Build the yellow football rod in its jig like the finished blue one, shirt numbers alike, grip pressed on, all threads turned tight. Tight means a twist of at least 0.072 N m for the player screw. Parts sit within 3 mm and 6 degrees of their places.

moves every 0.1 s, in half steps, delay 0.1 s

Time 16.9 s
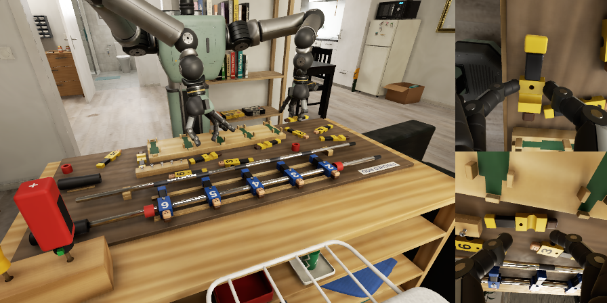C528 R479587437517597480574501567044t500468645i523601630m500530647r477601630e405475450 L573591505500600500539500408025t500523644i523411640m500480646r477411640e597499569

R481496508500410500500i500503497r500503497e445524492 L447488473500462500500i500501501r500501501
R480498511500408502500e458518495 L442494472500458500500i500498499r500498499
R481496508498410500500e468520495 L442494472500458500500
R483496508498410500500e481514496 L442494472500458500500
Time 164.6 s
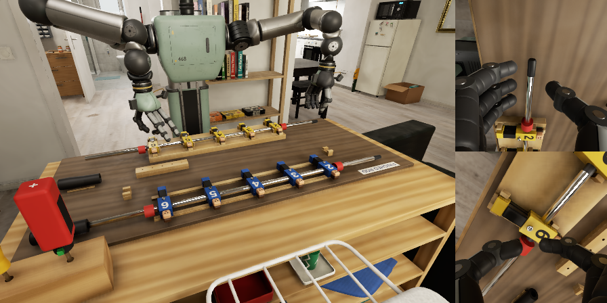C528 R432581441500600500587500452017t500481629i523601631m500516631r477600632e364486455 L592579496492600497535500406034t500527645i523475646m500475647r477475646e597497570

hold
Rr500501499
Rr500502498
hold
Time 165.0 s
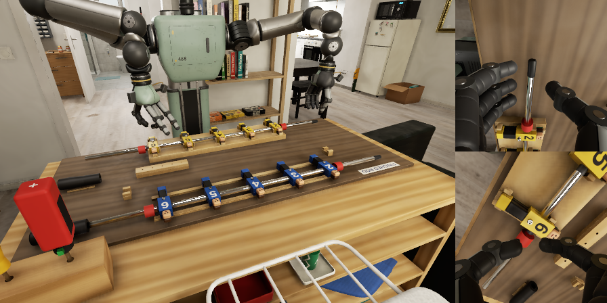C528 R432578441500600500587500452017t500481629i523602629m500516631r477601631e364484456 L592579496492600497535500406034t500527645i523475646m500475647r477475646e597497569

hold
Rt500494506i500496503m500507506r500498501
Rt500477516i500487509m500524515r500490507
Rt500458517i500478514m500544516r500482511
Rt500452510i500477514m500548509r500480511
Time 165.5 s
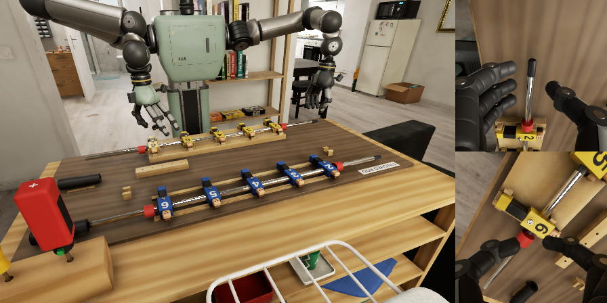C528 R432578441500600500587500452032t500475636i523598633m500525638r477595636e364484456 L592579496492600497535500406034t500527645i523475646m500475647r477475646e597497570

Rt500463501i500483509m500534501r500486506
Rt500478497
hold
Rm500502499
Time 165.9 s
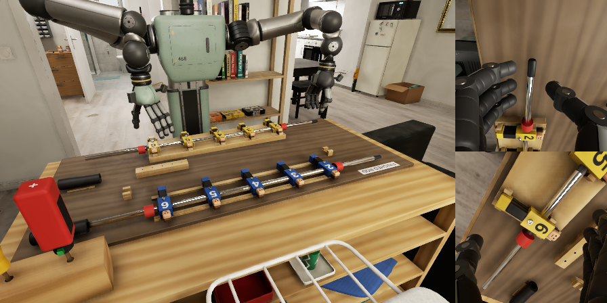C528 R432578441500600500587500452125t500429646i523575646m500572647r477573648e364484456 L592579496492600497535500406034t500527645i523475646m500475647r477475646e597497569

R497498497500502498500t500502499i500497500m500499499r500499499
R495494477501508485500t500507500i500494501m500496500r500495500
R491490451501516469500t500510500i500491500m500493500r500492500
R482486420505528452500t500511500i500490500m500491500r500491500
